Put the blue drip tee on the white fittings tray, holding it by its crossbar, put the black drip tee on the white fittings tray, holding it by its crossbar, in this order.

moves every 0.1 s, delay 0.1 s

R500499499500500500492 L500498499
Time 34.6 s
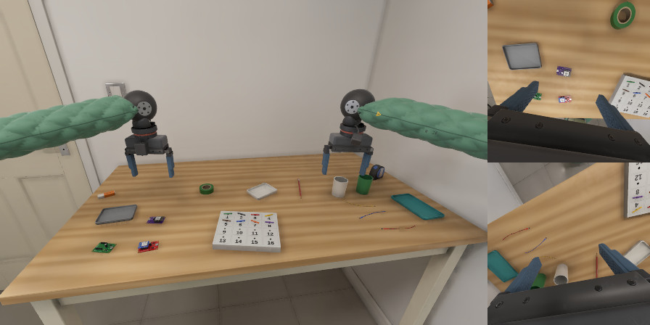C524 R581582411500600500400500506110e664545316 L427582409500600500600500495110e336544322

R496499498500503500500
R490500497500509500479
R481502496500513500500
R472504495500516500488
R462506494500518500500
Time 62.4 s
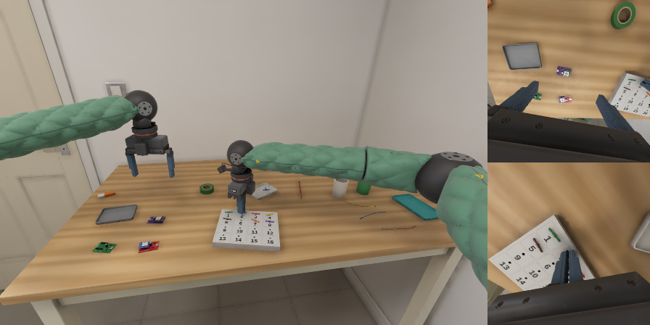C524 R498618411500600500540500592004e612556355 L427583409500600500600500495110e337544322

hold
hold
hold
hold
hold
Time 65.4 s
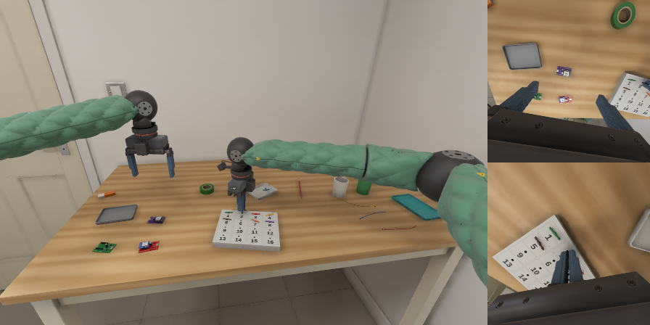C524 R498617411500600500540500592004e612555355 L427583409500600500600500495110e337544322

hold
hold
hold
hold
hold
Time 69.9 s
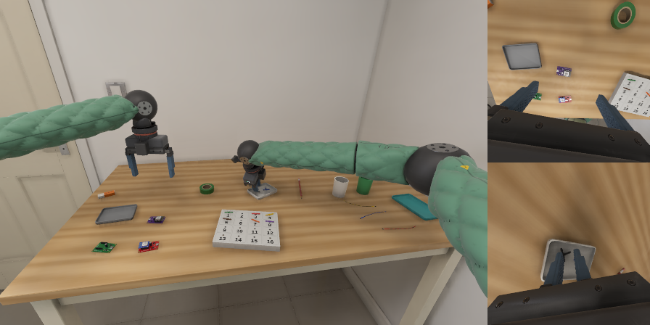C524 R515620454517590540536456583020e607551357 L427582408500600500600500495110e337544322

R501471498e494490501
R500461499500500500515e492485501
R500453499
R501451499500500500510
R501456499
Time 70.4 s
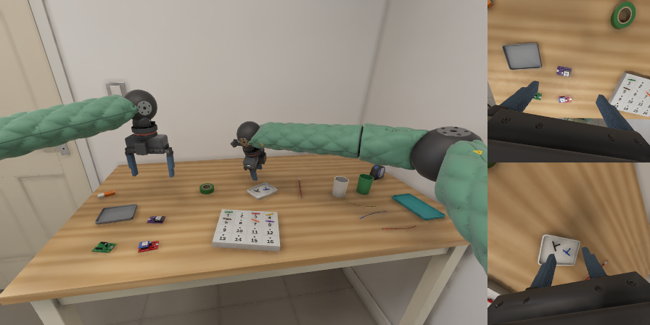C524 R514599454517590540535456583060e607540356 L427582408500600500600500495110e337544322

R501467499
R501477499
R501486499
R501493499
hold
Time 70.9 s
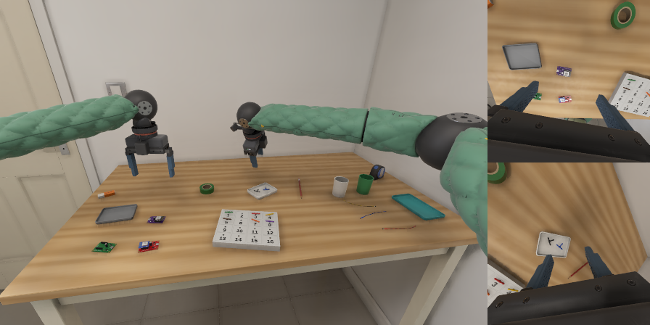C524 R514588454517590540535457583060e606535355 L427582409500600500600500495110e337544322

hold
hold
hold
hold
hold
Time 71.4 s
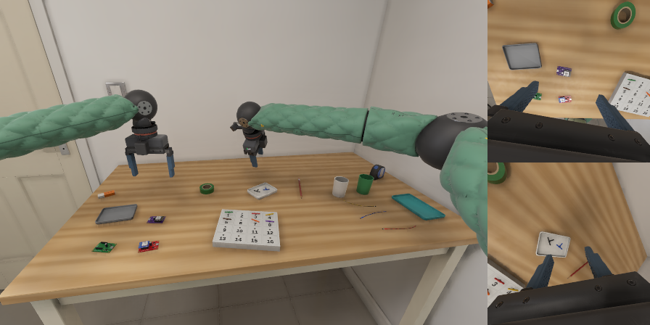C524 R514588454517590540535457583060e606535355 L427582408500600500600500495110e337544322

hold
hold
hold
hold
hold
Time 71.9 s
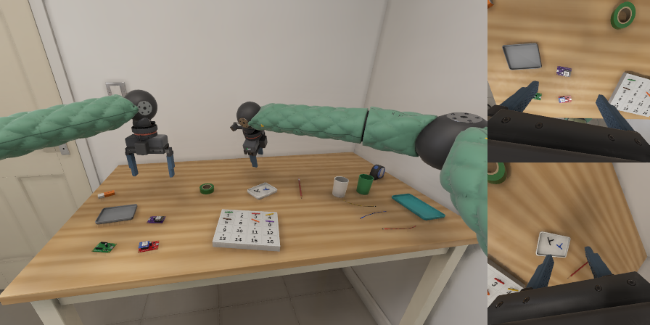C524 R514588454517590540535457583060e606535355 L427582408500600500600500495110e337544322

hold
hold
hold
hold
hold
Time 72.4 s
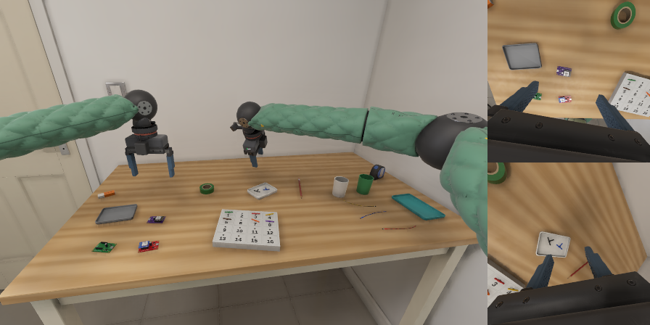C524 R514588454517590540535457583060e606535355 L427582408500600500600500495110e337544322

hold
hold
hold
hold
hold
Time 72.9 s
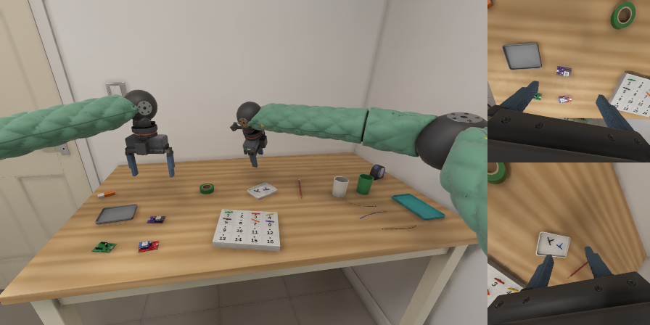C524 R514588454517590540535457583060e606535355 L427582408500600500600500495110e337544322

hold
hold
hold
hold
hold
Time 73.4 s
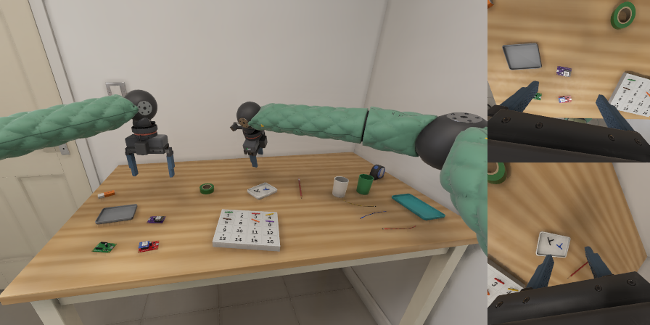C524 R514588454517590540535457583060e606535355 L427582408500600500600500495110e337544322

hold
hold
hold
hold
hold
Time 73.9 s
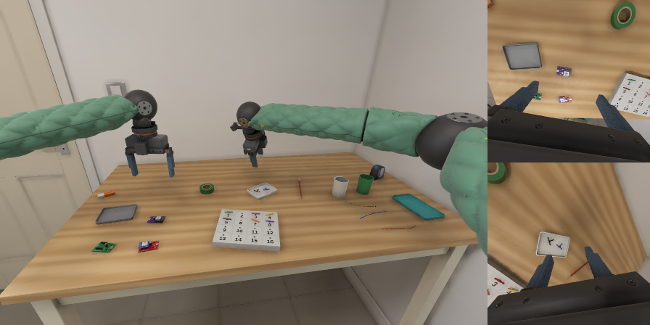C524 R514588454517590540535457583060e606535355 L427582408500600500600500495110e337544322

hold
hold
hold
hold
hold
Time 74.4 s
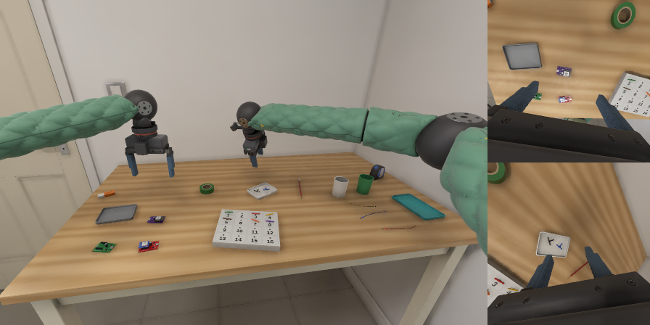C524 R514588454517590540535457583060e606535355 L427582408500600500600500495110e337544322

done
